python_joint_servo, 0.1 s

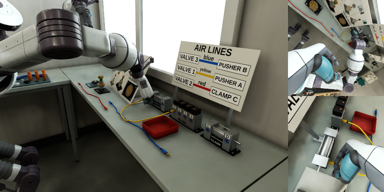R joints -23 127 45 102 -85 64 -36, 786 -333 900, 28 53 -80, -4 -83 -56, 0, tips 25 45 134, 28 64 135, 9 56 79. L joints 138 37 -68 110 132 -63 158, 557 -140 1322, -19 -98 3, 1 2 100, 25, tips 21 -35 153, 30 -81 155, 6 -81 155. Torso joints 328. Camera 280 -1184 1320, 47 80 -37, 86 -50 0
right.servo_j([-0.396, 2.211, 0.780, 1.781, -1.490, 1.116, -0.625])
right.gripper.move(0.000)
right.move_thumb(0.025, 0.045, 0.134)
right.move_index(0.028, 0.064, 0.135)
right.move_middle(0.009, 0.056, 0.079)
left.servo_j([2.403, 0.642, -1.188, 1.915, 2.300, -1.092, 2.762])
left.gripper.move(0.025)
left.move_thumb(0.021, -0.035, 0.153)
left.move_index(0.030, -0.081, 0.155)
left.move_middle(0.006, -0.081, 0.155)
torso.move(0.328)

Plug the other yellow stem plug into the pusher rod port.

right.servo_j([-0.396, 2.213, 0.780, 1.776, -1.486, 1.117, -0.633])
right.move_thumb(0.024, 0.041, 0.132)
right.move_index(0.027, 0.074, 0.134)
right.move_middle(0.009, 0.054, 0.087)
left.servo_j([2.402, 0.642, -1.188, 1.913, 2.300, -1.092, 2.761])
